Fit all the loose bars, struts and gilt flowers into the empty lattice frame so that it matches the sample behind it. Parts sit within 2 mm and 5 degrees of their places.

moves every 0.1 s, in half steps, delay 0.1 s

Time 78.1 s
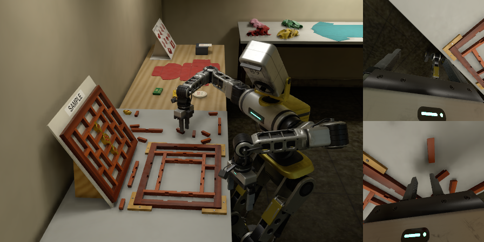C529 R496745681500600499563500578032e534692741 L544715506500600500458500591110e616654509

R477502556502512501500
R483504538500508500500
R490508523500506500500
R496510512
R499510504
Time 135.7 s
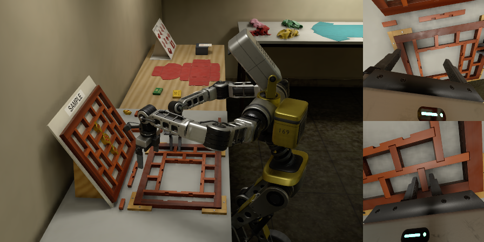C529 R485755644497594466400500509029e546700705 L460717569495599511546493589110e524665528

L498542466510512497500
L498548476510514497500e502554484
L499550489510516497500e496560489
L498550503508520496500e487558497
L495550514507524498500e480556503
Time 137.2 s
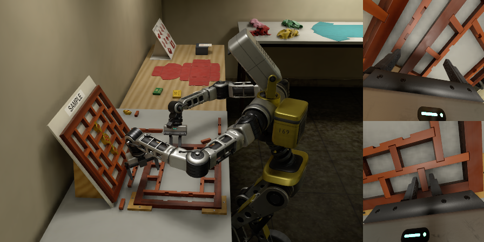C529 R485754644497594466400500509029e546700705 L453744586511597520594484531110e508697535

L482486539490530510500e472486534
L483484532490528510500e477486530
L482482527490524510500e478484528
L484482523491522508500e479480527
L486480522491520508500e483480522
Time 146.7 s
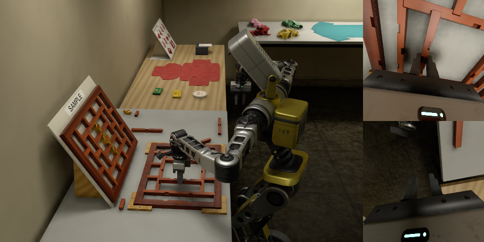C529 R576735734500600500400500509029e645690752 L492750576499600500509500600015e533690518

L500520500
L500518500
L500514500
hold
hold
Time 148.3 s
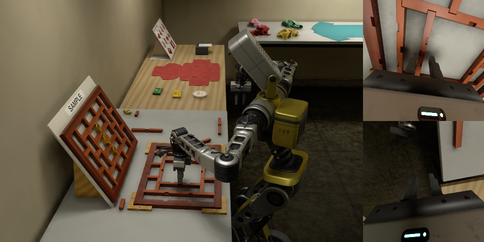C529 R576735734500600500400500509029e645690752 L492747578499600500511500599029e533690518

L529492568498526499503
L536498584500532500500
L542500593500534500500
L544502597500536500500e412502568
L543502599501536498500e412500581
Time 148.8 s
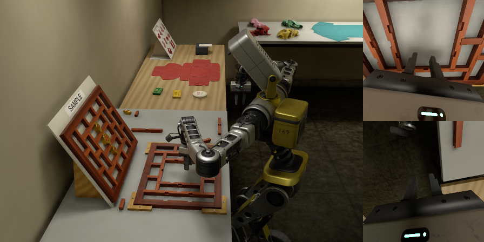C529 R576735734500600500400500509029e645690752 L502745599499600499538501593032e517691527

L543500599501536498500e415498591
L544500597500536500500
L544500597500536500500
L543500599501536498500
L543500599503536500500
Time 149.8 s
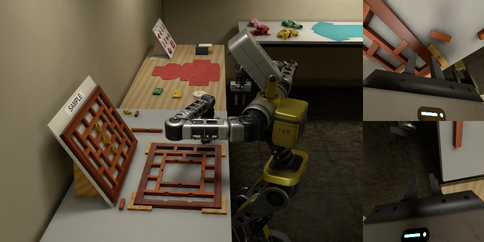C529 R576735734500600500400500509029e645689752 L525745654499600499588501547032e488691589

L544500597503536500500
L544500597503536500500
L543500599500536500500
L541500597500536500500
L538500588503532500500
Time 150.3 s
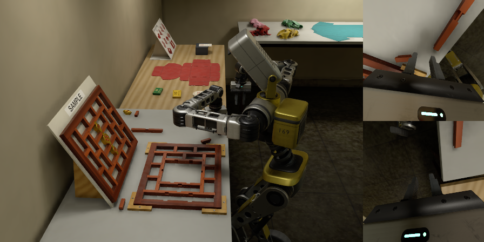C529 R576735734500600500400500509029e645689752 L537745681499600499599501513032e495692619

L531500574503528500500
L522502557503522500500e535492547
L517504541503514500500e527492534
L509508525502508501500e515500517
L503510512500504500500e508508509
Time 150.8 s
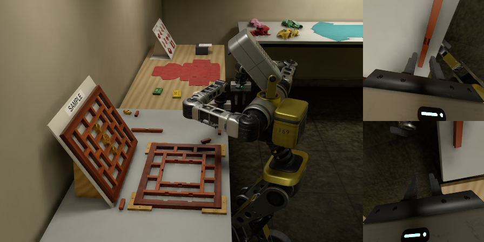C529 R576735734500600500400500509029e645689752 L545746697500600500600500492032e506691636

L501510506500502500500
L500508503
hold
hold
hold
L500516500
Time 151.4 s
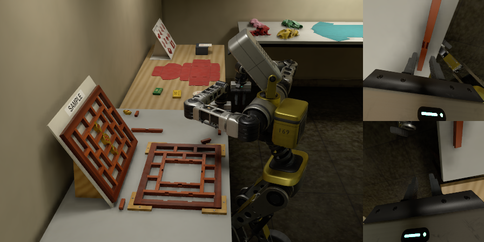C529 R576735734500600500400500509029e645689752 L545748698499600500600501491032e507692637

L500534500
L500536500
L498530499
L500518500
hold
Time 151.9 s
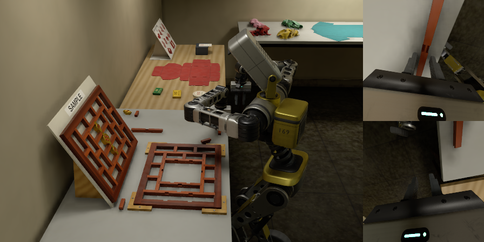C529 R576735734500600500400500509029e645689752 L545755698499600500600501491032e508696637

hold
L500500500500500500468
hold
hold
hold
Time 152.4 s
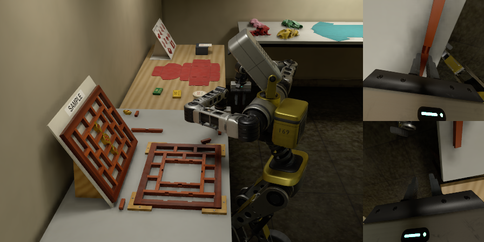C529 R576735734500600500400500509029e645689752 L545756698499600500600501491015e508697637

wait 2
L498476499
L500454497
L496452489
L490462474
L480476454
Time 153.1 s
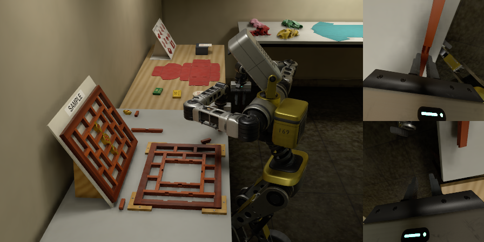C529 R576735734500600500400500509029e645689752 L545748697499600500600501491015e507693636

L475490435e457488444
L468498420
L463500411
L461500407
L461500404
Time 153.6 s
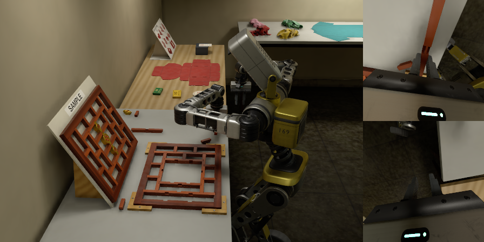C529 R576735734500600500400500509029e645689752 L537745679499600500600501491015e495691620

L461500404
L461500407
L461500407
L462500405
L462500405e504494387
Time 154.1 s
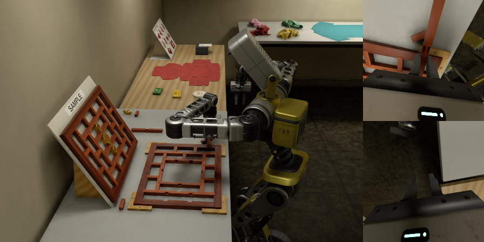C529 R576735734500600499400500509029e645689752 L526745653499600500600501491015e488692592

L461500407e513490379
L459500405
L459500405
L462500405
L462500405
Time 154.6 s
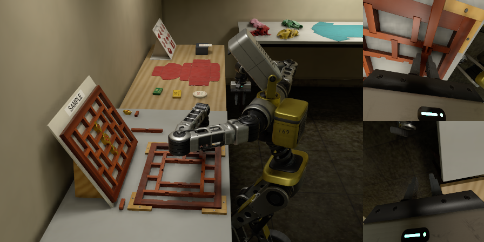C529 R576735734500600500400500509029e645689752 L515745626500600500600500491015e493691558

L461500407
L463500408
L466500416
L469500428499502502500
L476502446
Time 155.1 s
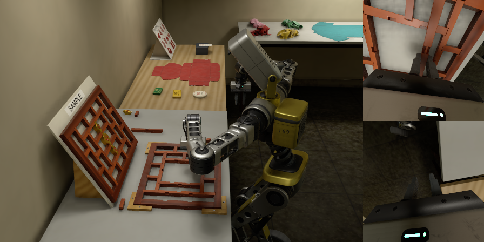C529 R576735734500600500400500509029e645689752 L505745601500600500600500491015e514691529

L484504462
L490506477
L494510488
L496510495
L498506499
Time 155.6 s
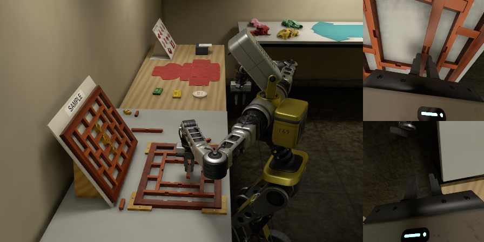C529 R576735734500600500400500509029e645689752 L501747591499600500599501490015e523690523

L500504500
hold
hold
L502500501
hold
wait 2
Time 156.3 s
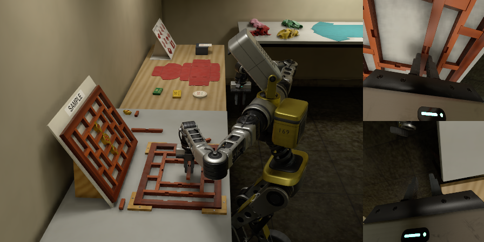C529 R576735734500600500400500509029e645689752 L501748591499600500599501490015e524691523

L500508500
L500518500
L500520500
L500518500
L500518500
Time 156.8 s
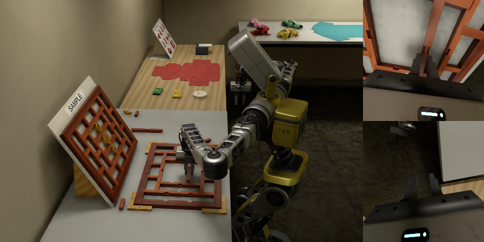C529 R576735734500600500400500509029e645689752 L501751591499600500599501490015e523691523

L500520500
L500518500
L500514500
hold
L500504500
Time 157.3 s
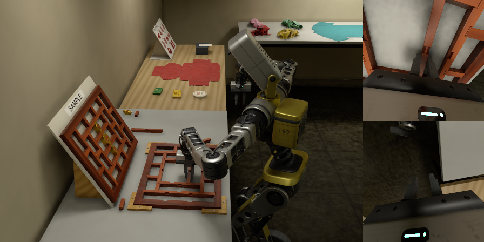C529 R576735734500600500400500509029e645689752 L501755591499600500599501490015e523691523

hold
hold
L500504500500498500514
hold
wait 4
L500476500
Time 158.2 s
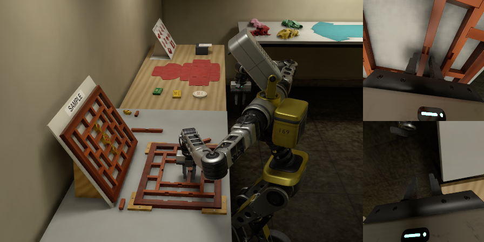C529 R576735734500600500400500509029e645689752 L501756591499600500600501491029e523691523

L498454499
L489454491
L477464484501500498497
L458476473504500498500
L441486462
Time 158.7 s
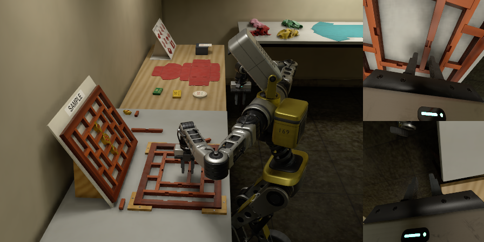C529 R576735734500600500400500509029e645689752 L499747590499600500600501491026e525690522

L427496454506500499500
L418500446506500499496
L414500444506500499500
L413500446507500501500
L413500446506498502500
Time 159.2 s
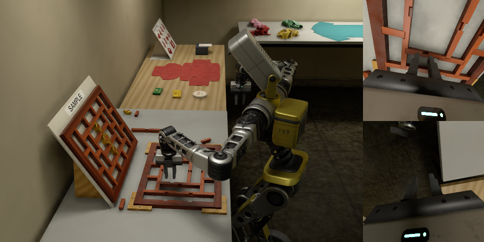C529 R576735734500600500400500509029e645689752 L479745577501600506600500491022e527690521

L413500446504498501500
L413500446504500501500
L413500446504500501500
L413500446506498499500
Re500502500 L415500447506498499500e452500536
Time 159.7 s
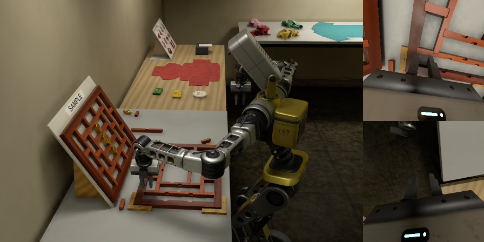C529 R576735734500600500400500509029e645689752 L455745561501599512600500492022e520691525

L422502450504500501500
L432498457503500502500
L450502469502500501500
L465502480502500501500
L477506487
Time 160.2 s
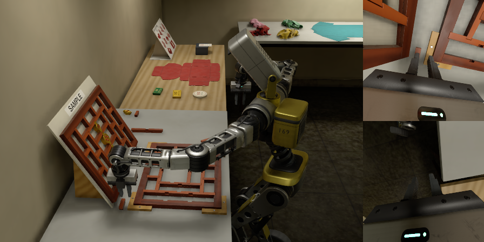C529 R576735734500600500400500509029e645690752 L436745549502599517600500492022e507691536

L486510492
L492510497
L497508500
hold
hold
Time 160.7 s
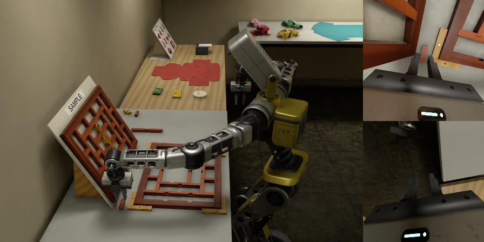C529 R576735734500600500400500509029e645690752 L432747547501599517600500492022e504692540

hold
L500518500
L500534500
L500536500
L500530500
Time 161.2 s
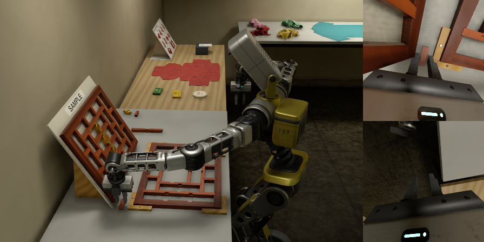C529 R576735734500600500400500509029e645690752 L432752547501599517600500492022e504693540

L500516500
hold
L500500500
L500500500500500500478
hold
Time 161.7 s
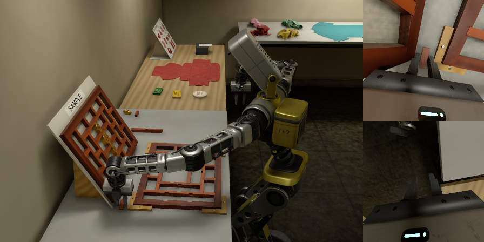C529 R576735734500600500400500509029e645690752 L432755547501599517600500492021e504694541

hold
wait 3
L502478501
L502456501
L512452501
L526462505
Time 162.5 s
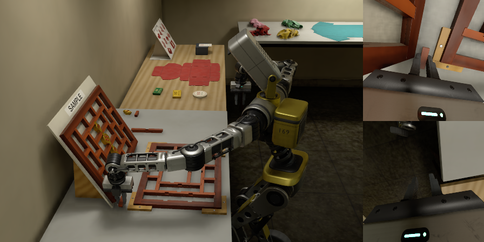C529 R576735734500600500400500509029e645690752 L432750547501599517600500492015e504693540

L547478508
L564494512
L580500514
L592500515501502498500
L596502516
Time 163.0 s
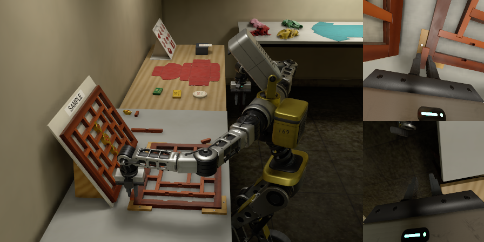C529 R576735734500600500400500509029e645690752 L447745549500599516600501492015e517691527

L595502518e573496458
L586500516501502498500e566502467
Re503498500 L573500513e556502477
L555502510
L539502508
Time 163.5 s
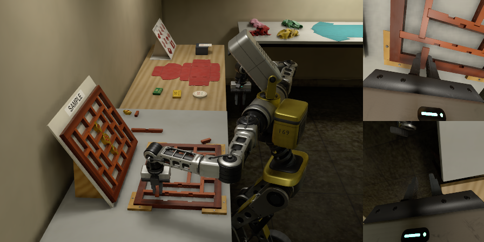C529 R576735734500600500400500509029e645690752 L471745554501599517600501491015e537690516

L525504504
L513502503
L504504501
L500506500
hold
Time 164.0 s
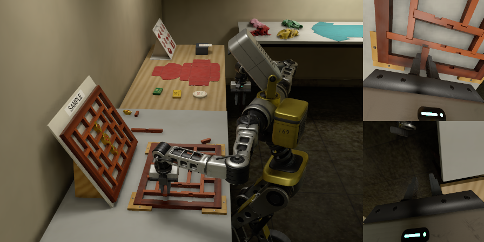C529 R576735734500600500400500509029e645690752 L477745555501599517600500491015e541690515

L500502500
L500502500
hold
hold
hold
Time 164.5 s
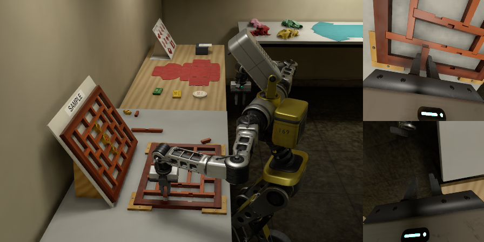C529 R576735734500600500400500509029e645690752 L477746555501599517600500491015e541690515

L502510501
L500518503
L500520500
L500520500
L500520500
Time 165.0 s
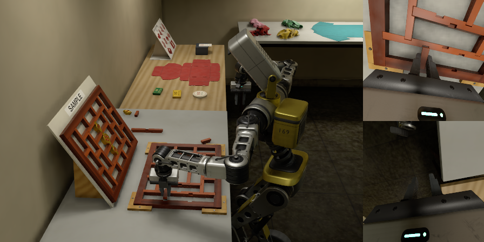C529 R576735734500600500400500509029e645690752 L477750555501599517600500491015e541690515

L500518500
L500518500
L500514500
L500508500
hold
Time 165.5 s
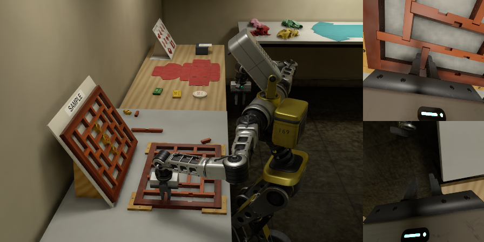C529 R576735734500600500400500509029e645690752 L477754555501599517600500491015e541689515

hold
L500504500501500498514
hold
hold
hold
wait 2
